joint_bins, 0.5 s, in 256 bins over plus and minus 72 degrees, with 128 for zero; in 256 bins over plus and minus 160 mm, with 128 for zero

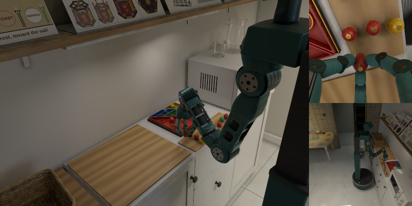R joints -3 9 128 -27 -103 -151, 427 -29 863, 0 0 -100, -77 64 0, 20, tips 0 -19 152, 16 9 152, -16 9 153. Torso joints 626. Base. Camera -306 685 1568, 71 -52 -47, -60 -80 -4

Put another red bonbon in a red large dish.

150 159 87 133 140 129 9 128 128 128 128 128 128 128 128 128 128 128 128 128
